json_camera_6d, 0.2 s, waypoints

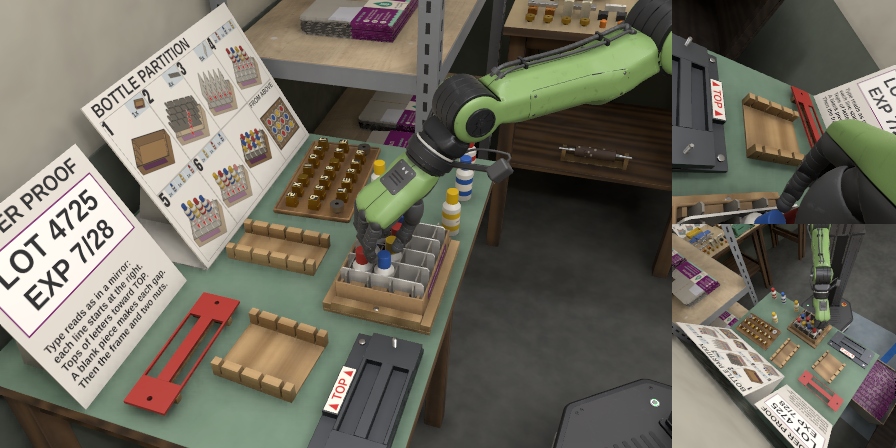R 67 36 898, -5 68 73, -87 34 -37, 11, tips 15 28 124, 15 66 126, 7 42 72, -10 40 66. Base. Camera 688, -5 -78 -62
{"arm": {"position": [0.067, 0.036, 0.898], "rotation": [0.498, 0.653, -0.571, -0.866, 0.340, -0.367], "gripper": 0.011, "thumb": [0.015, 0.028, 0.124], "index": [0.015, 0.066, 0.126], "middle": [0.007, 0.042, 0.072], "ring": [-0.010, 0.040, 0.066]}, "base": [0.000, 0.000, 0.000]}

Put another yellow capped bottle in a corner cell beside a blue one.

{"arm": {"position": [0.076, 0.007, 0.892], "rotation": [0.483, 0.658, -0.577, -0.874, 0.331, -0.355], "gripper": 0.015, "thumb": [0.015, 0.026, 0.124], "index": [0.016, 0.068, 0.126], "middle": [0.007, 0.042, 0.073], "ring": [-0.010, 0.040, 0.066]}, "base": [0.000, 0.000, 0.000]}
